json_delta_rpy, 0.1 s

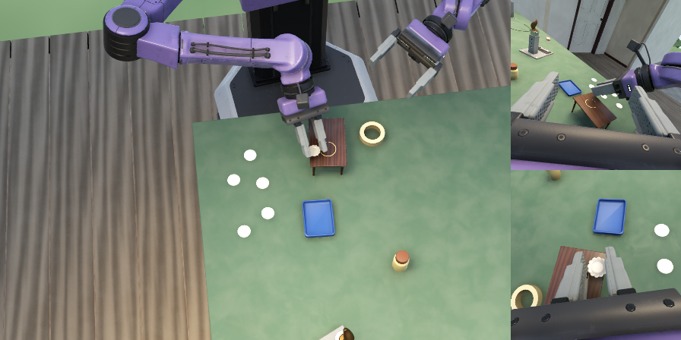R 535 -105 97, 70 7 -71, 10 -99 0, 27. L 471 79 210, 54 -84 -7, -82 -55 17, 94. Camera 1352 -365 1706, -44 7 -89, 24 97 -4

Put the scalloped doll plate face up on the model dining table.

{"right": {"position": {"x": -1.3, "y": 5.5, "z": -2.3}, "grip": 0.25}}
